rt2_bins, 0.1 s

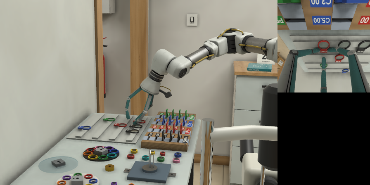R 704 -206 23, 44 3 -90, 40 89 22, 33, tips 0 -23 199, 20 12 200, -20 11 200. Base. Camera 243 1353 542, 26 -93 -24, -96 -27 0

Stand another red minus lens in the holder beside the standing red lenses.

0 128 128 128 128 128 128 216 128 130 128 126 127 128 131 126 129 128 128 128
